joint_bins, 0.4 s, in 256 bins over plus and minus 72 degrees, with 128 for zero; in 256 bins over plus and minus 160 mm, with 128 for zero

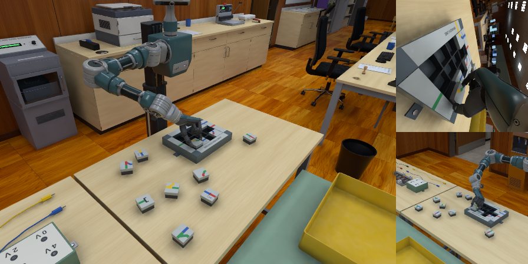R joints 75 88 -89 104 124 -38 -104, 505 -345 908, 59 -6 -80, 7 100 -2, 28, tips 14 15 124, 16 72 125, 6 45 63, -10 43 56, -22 42 51. Torso joints 661. Base. Camera 1042 -1069 1515, -50 69 -53, 79 61 4

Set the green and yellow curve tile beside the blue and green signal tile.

127 130 127 128 135 130 120 32 128 126 129 128 128 128 128 128 128 128 128 128 128 128 128 128 128 128 128
